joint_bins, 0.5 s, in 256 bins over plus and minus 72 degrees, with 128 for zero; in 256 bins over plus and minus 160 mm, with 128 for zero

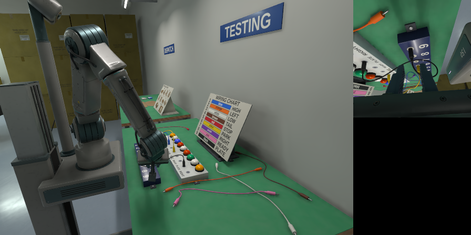R joints 75 30 25 131 21 56 -147, 295 -148 112, 6 68 -73, -99 15 6, 27. Torso joints 486. Base. Camera 196 -852 514, 28 92 -28, 95 -30 -6

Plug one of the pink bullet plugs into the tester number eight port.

110 108 122 124 111 130 169 64 128 128 128 128
